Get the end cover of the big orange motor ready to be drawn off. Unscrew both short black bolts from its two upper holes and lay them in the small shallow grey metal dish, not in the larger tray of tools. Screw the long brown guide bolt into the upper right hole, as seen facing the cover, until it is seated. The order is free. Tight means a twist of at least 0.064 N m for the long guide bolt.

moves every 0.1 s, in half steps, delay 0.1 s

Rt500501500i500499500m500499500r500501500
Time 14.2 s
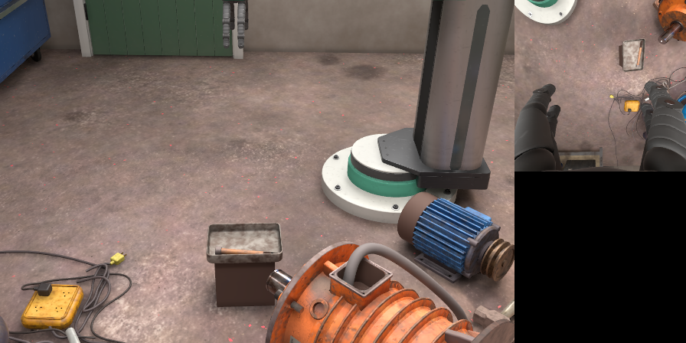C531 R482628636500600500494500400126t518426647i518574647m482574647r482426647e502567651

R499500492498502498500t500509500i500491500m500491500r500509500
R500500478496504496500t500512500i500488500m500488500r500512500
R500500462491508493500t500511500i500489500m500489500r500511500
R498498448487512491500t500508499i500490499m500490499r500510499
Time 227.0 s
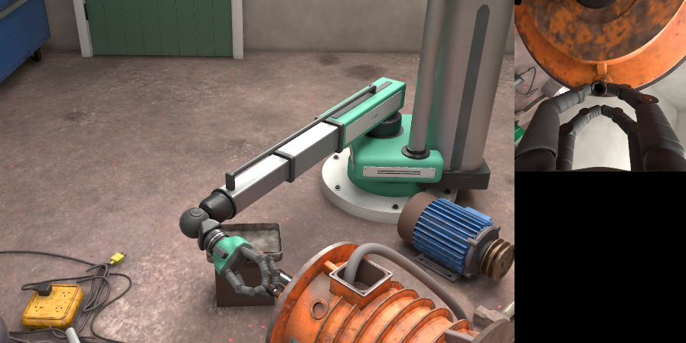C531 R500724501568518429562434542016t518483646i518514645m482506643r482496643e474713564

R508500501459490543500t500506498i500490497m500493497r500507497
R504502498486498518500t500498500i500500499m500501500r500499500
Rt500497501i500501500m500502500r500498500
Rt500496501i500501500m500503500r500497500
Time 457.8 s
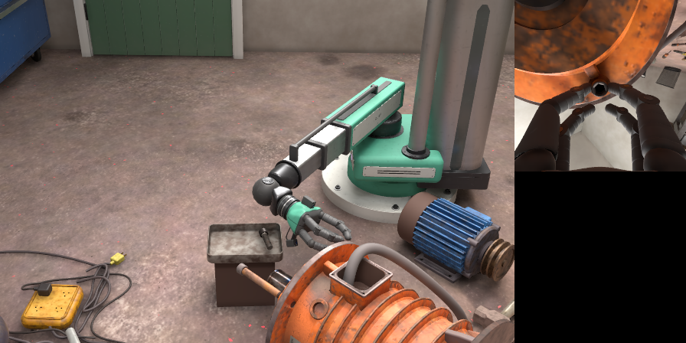C531 R542721534568513428566531568020t519482647i518518647m482514647r482484647e515713599

R500502500t500505498i500491497m500495498r500506498
Rt500515494i500477491m500483491r500518491
Rt500524489i500467483m500472483r500528483
R500500500496500504500t500520491i500473487m500481489r500520489
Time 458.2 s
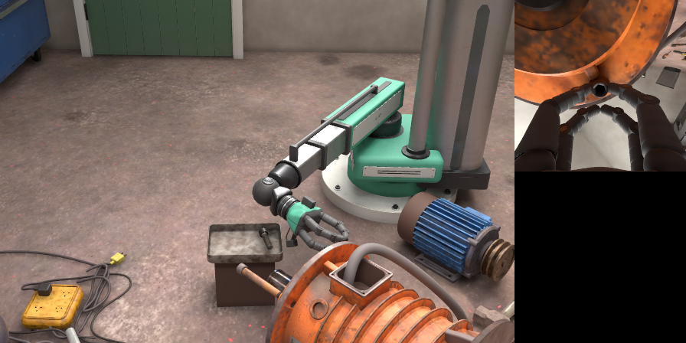C531 R542721534568513428566531568017t518483646i518516646m482506643r482494643e515713598

R502504504475494529500t500521490i500471486m500482490r500518490
R507506509452490556500t500522489i500468483m500479488r500521488
R507508509441488567500t500516493i500476489m500487493r500514493
R507510509441486569500t499512495i500482492m500492496r500509496
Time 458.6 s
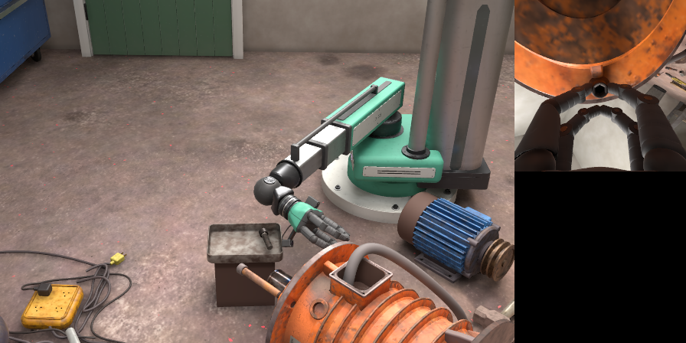C531 R543722535567515428550563559015t519484646i518516646m482505643r482494643e516713599

R505512508441484569500t499515494i500478490m500488494r500512494
R505512508447484564500t499512495i500482492m500490495r500511495
R503508506466490540500t500504499i500493498m500496499r500504499
Rt500499500i500501500m500501500r500499500
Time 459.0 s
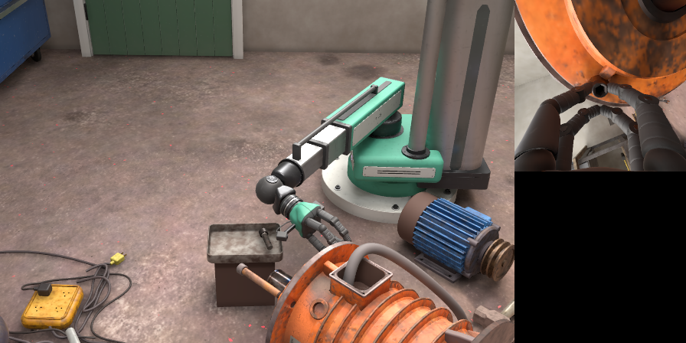C531 R544724536567518428505596529016t519484646i518516647m482505643r482494643e517713601

R502502502498498502500t500498500i500502500m500502500r500498500
Rt499497500i500503500m500503500r500497500
Rt500496500i500503499m500504500r500496500
Rt499495500i500504499m500510501r500490501
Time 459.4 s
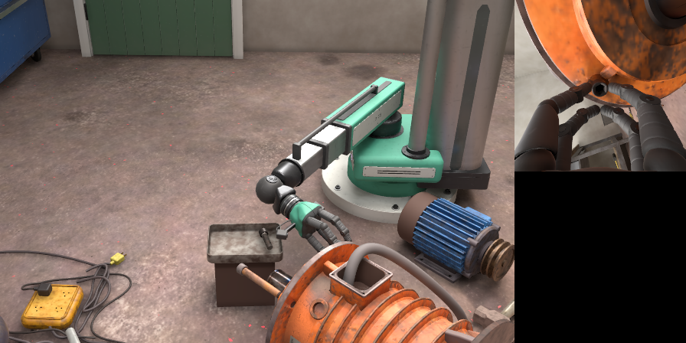C531 R544724536567519428502596527022t519481646i518519647m482508643r482491644e517713601

Rt499494500m500511502r500489502
R502500498500500500500t499494501i500502500m500510503r500490502
Rt499494501m500507502r500494502
R500500498504502496500
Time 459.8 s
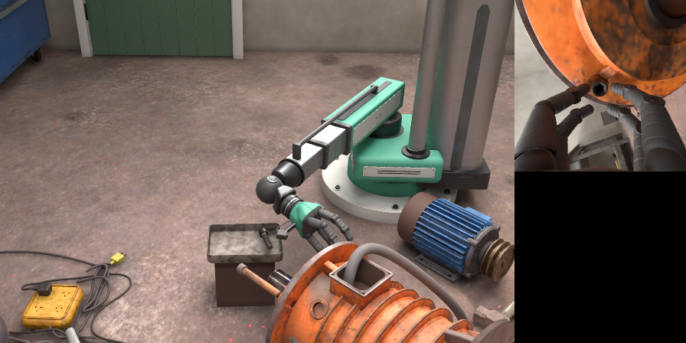C531 R544724536567519428502596527028t518478645i518522646m482519646r482481645e517713601

R500496498525506471500r500498501
R498490496546512445500
R495488492557514433500t500496501
R493490491559514431500t500498501
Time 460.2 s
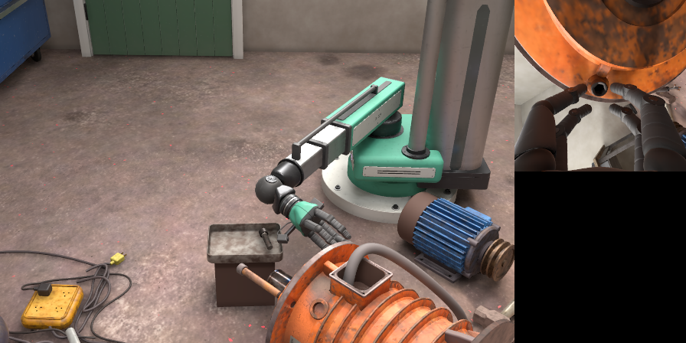C531 R544723536568516428530583547033t518474646i518523646m482521646r482478647e517713601

R493492491561514431500
R495494491555512437500t501503500i500496500m500497500r500504500
R495496492534508462500t501506500m500496500r500505500
R498498496513502487500i500495500r500505500
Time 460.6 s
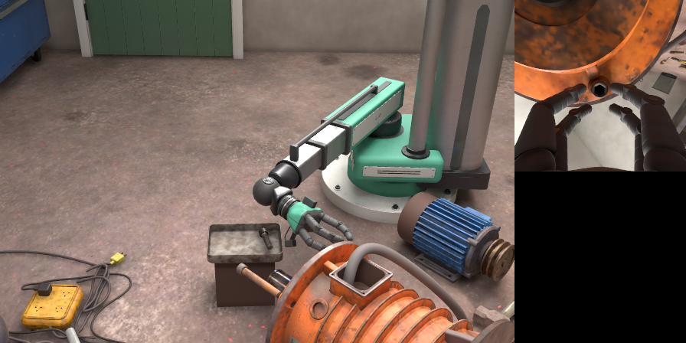C531 R542721534568513428565535568032t518473647i518521646m482520646r482480647e515713599

Rt500506499i500495500m500496500r500505500
Rt500506499m500496500r500505500
Rt500506500i500501500r500505500
R500502500i500501500m500496501r500505500
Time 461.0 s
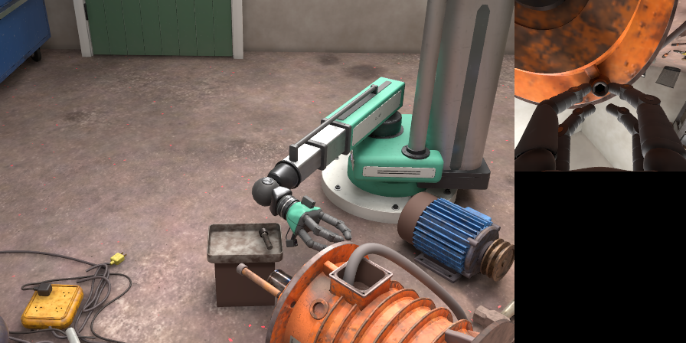C531 R542721534568513428566531568021t519481646i518518647m482516646r482485647e515713598

Rt500499501m500496501r500505500
Rt500499500m500496500
Rt500507498i500491497m500493497r500507497
Rt500517493i500478491m500482490r500519490
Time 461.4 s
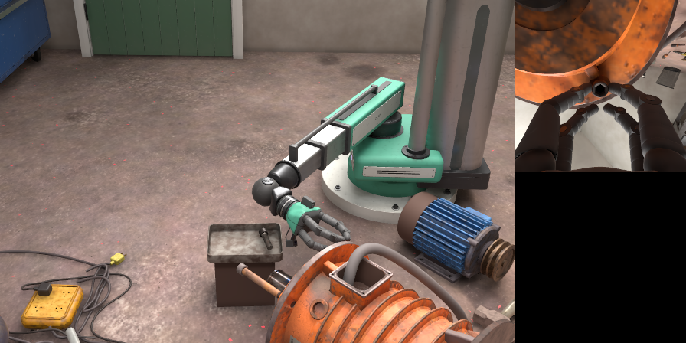C531 R542721534568513428566531568022t519481647i518519647m482512647r482490647e515713598

Rt500520492i500473488m500478488r500523487
R502500502496500504500t500513495i500483493m500490495r500510495
R505502506475496529500i500484494
R507506507452490556500m500491496
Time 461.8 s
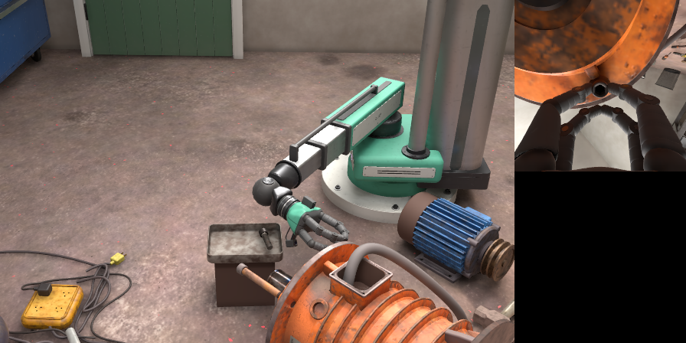C531 R542721534568513428565536567016t519484647i518516646m482506644r482495644e515713599

R507508509441486567500
R507510507441486569500t499515494i500480492m500488494r500513494
R507512507443484569500t499517493i500476489m500484492r500516492
R505512506447484564500t499514494i500480491m500487493r500513493
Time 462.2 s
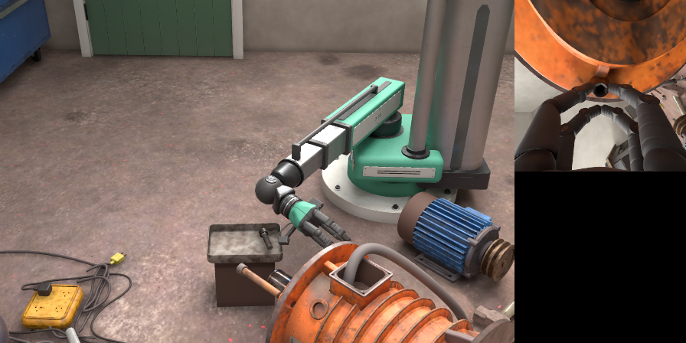C531 R544723535567516428527585545017t519484647i518517647m482507644r482495644e517713600

R502510504466490542500t500505499i500493498m500495498r500504498
Rt500499500i500501500m500501500r500499500
Rt500497500i500502500m500502500r500498500
Rt499497500i500503499m500504500r500497500
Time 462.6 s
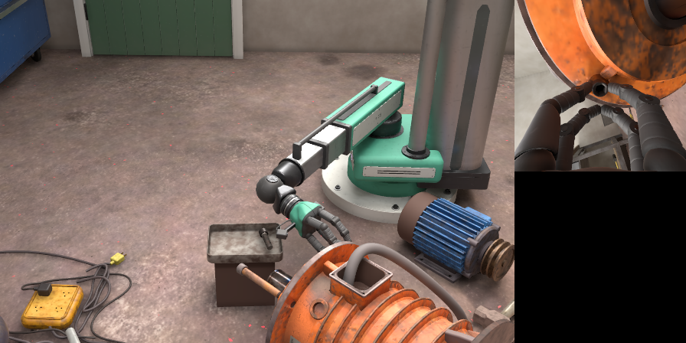C531 R544724536567519428502596527020t520482647i518518647m482508644r482494644e517713601

Rt500496500i500504500m500504500r500496500
Rt499494500i500504500m500510502r500488502
R502500498t499494500i500502500m500510502r500487502
Rt498494500m500509502r500489502
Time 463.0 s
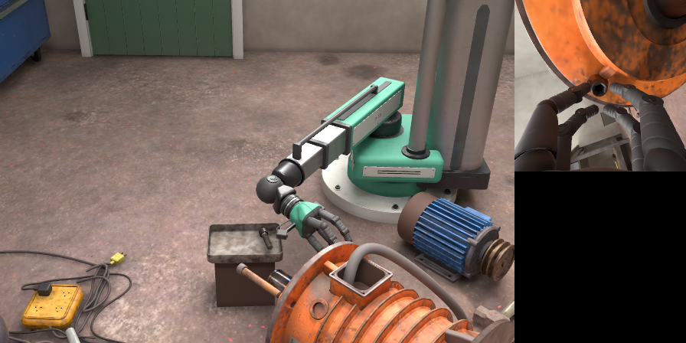C531 R544725536567519428502596527027t519479646i518522647m482514645r482487645e517713601

Rm500506501
R502498498504500496500t499495501r500497501
R500494498525506471500
R498490496546512445500t500496502
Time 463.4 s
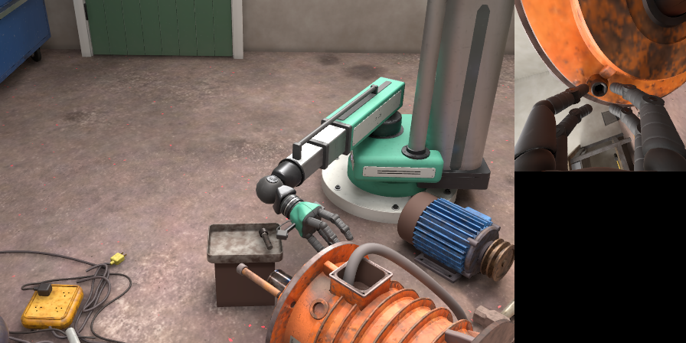C531 R544724536567518428506595530030t518476646i518522647m482521646r482479647e517713601

R495488492557514431500r500499500
R493490491559514431500
R493492489559514433500t501500501
R493494489557512435500t501504500i500496500m500497501r500505500
